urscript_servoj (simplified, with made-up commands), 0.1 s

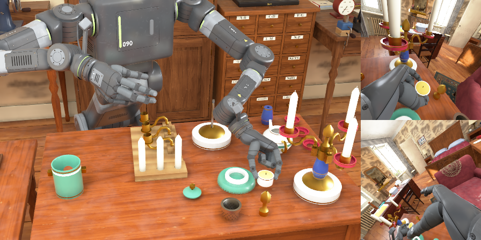R joints 73 70 -61 117 -114 28 -80, 517 -170 369, 28 90 -32, 96 -29 3, 96, tips 15 -12 123, 23 106 124, 6 106 125, -10 40 66, -21 39 60. L joints 64 26 -82 83 7 -71 148, 647 129 78, 64 -38 -67, -51 -86 0, 24, tips 15 -20 124, 16 -74 125, 6 -45 63, -10 -42 57, -22 -41 51. Torso joints 285. Camera 1418 -586 856, -75 42 -51, 49 87 1
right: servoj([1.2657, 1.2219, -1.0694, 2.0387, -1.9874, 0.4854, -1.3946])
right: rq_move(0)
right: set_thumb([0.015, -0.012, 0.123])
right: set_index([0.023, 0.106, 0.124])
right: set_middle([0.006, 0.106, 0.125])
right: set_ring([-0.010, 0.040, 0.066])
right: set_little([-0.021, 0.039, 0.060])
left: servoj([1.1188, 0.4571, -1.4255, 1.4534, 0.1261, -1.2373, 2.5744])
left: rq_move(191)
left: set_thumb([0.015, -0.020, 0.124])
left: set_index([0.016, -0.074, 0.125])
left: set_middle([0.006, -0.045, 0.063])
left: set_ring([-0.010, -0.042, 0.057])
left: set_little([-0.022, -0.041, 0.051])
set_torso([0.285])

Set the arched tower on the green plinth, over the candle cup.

right: servoj([1.1421, 1.2265, -1.1231, 1.9115, -2.0598, 0.1824, -1.5103])
right: set_little([-0.021, 0.038, 0.060])
left: servoj([1.1174, 0.5634, -1.4488, 1.5877, 0.1452, -1.1081, 2.5001])
left: rq_move(231)
left: set_thumb([0.017, -0.038, 0.120])
left: set_index([0.018, -0.057, 0.122])
left: set_ring([-0.010, -0.044, 0.056])
left: set_little([-0.021, -0.041, 0.051])
